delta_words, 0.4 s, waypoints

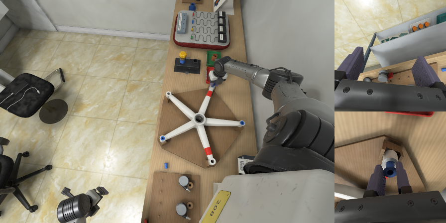R 298 822 563, -1 100 0, 99 1 14, 23. L -317 784 -87, 0 100 0, 62 0 79, 94. Base. Head -52 66. Camera 951, 0 91 41, 100 0 0

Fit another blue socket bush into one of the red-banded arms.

R left 1 down 18 near 1 tipaway 0 close 23 L right 0 B500500500
